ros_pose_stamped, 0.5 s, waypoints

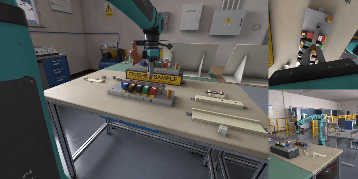R 626 -32 935, 0 0 -100, -88 -48 0, 21. Base. Camera 24 -192 1107, 85 35 -39, 38 -92 1
pose: {position: {x: 0.6258, y: -0.0323, z: 0.9349}, orientation: {x: 0.861, y: -0.509, z: 0.003, w: 0.001}}
gripper: {position: 0.0206}
base: {forward: 0.0000, left: 0.0000, turn_left: 0.000}

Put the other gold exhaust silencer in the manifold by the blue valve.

pose: {position: {x: 0.6005, y: 0.1167, z: 0.9247}, orientation: {x: 0.992, y: -0.127, z: -0.002, w: -0.003}}
gripper: {position: 0.0000}
base: {forward: 0.0000, left: 0.0001, turn_left: 0.000}
